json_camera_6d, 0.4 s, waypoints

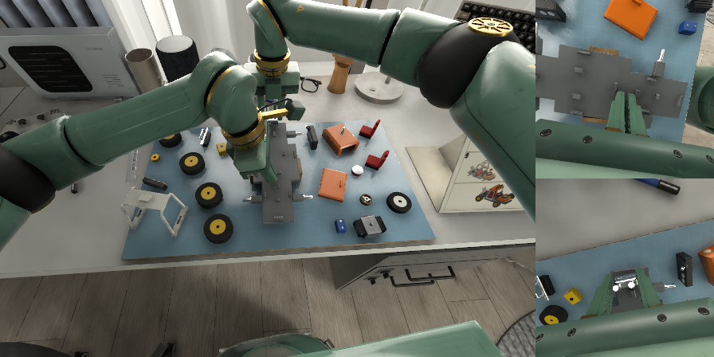R 8 -157 563, 0 56 83, 100 -5 4, 33. L 6 -8 474, 31 54 78, -2 83 -56, 4. Base. Head -9 56. Camera 459, 0 -56 -83
{"right": {"position": [0.008, -0.157, 0.563], "rotation": [-0.062, -0.828, 0.557, 0.998, -0.050, 0.037], "gripper": 0.033}, "left": {"position": [0.006, -0.008, 0.474], "rotation": [0.949, -0.158, -0.272, -0.022, 0.829, -0.558], "gripper": 0.004}, "base": [0.000, 0.000, 0.000], "head": [-0.163, 0.977]}

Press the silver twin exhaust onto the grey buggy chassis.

{"right": {"position": [0.013, -0.156, 0.564], "rotation": [-0.012, -0.832, 0.555, 0.998, -0.043, -0.044], "gripper": 0.023}, "left": {"position": [0.006, -0.008, 0.474], "rotation": [0.950, -0.158, -0.271, -0.021, 0.829, -0.559], "gripper": 0.007}, "base": [0.000, 0.000, 0.000], "head": [-0.162, 0.977]}
